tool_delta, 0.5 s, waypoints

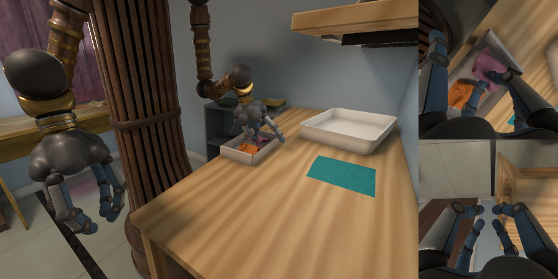R -238 290 296, 20 97 -17, 98 -18 10, 33, tips 0 -26 179, 25 0 179, 0 26 179, -26 0 179. L 193 328 786, 30 93 21, 59 -36 72, 0, tips 0 8 179, 123 0 175, 0 -12 178, -116 0 177. Base. Camera 1178, -1 40 92, 100 4 0

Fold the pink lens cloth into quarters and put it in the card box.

R500500500500500500499t500500500i500500500m500500500r500501501 L502485508498502501500t500488493i506500496m500516490r500500500 B500500500
